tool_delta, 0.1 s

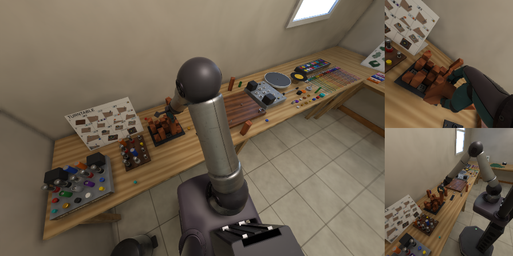R -140 657 541, 1 100 -1, -47 1 88, 35, tips 15 18 124, 24 68 125, 6 68 126, -10 43 56, -22 42 51. Base. Camera 925, 0 82 58, 100 0 0

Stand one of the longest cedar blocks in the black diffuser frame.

R533542483499499500486t502520496i499490497m499489496r500500500l501500500 B500500500
